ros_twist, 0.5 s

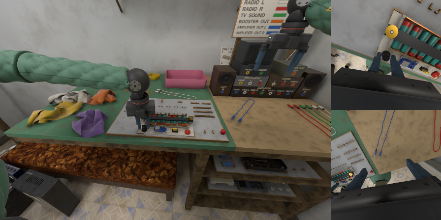R 727 -306 1087, 0 0 -100, 0 -100 0, 110. L 523 197 862, 0 0 -100, 31 -95 0, 27. Base. Camera 147 18 1231, 80 17 -57, 21 -98 0

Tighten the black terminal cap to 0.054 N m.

right_twist: {linear: {x: 0.000, y: -0.001, z: 0.000}, angular: {x: 0.00, y: 0.00, z: 0.00}}
right_gripper: {position: 0.110}
left_twist: {linear: {x: 0.000, y: -0.001, z: -0.001}, angular: {x: 0.00, y: 0.00, z: 0.20}}
left_gripper: {position: 0.000}
cmd_vel: {linear: {x: 0.000, y: 0.000}, angular: {z: 0.000}}
